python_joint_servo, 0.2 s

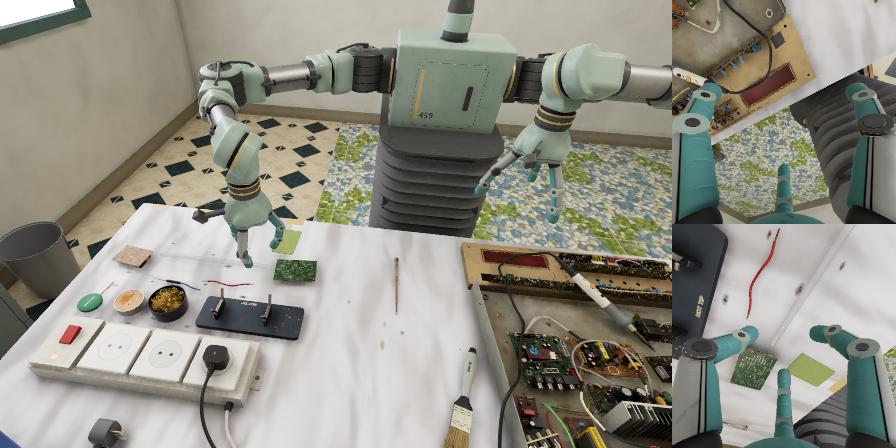R joints 91 61 -93 93 -123 106 -2, 494 -402 53, -1 0 -100, -100 -1 1, 66, tips 0 -41 147, 36 21 147, -35 20 146. L joints 108 38 -88 124 -108 113 -40, 378 141 184, 0 0 -100, 0 -100 0, 142, tips 0 82 147, 71 -41 147, -71 -41 147. Torso joints 201. Camera 1035 -167 601, -76 -8 -64, -13 99 3
right.servo_j([1.581, 1.071, -1.630, 1.631, -2.151, 1.848, -0.038])
right.gripper.move(0.066)
right.move_thumb(0.000, -0.041, 0.147)
right.move_index(0.036, 0.021, 0.147)
right.move_middle(-0.035, 0.020, 0.146)
left.servo_j([1.883, 0.661, -1.543, 2.171, -1.891, 1.969, -0.695])
left.gripper.move(0.142)
left.move_thumb(0.000, 0.082, 0.147)
left.move_index(0.071, -0.041, 0.147)
left.move_middle(-0.071, -0.041, 0.147)
torso.move(0.201)

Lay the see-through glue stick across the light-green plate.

right.servo_j([1.557, 1.068, -1.627, 1.619, -2.151, 1.823, -0.028])
right.move_index(0.035, 0.020, 0.147)
right.move_middle(-0.035, 0.020, 0.147)
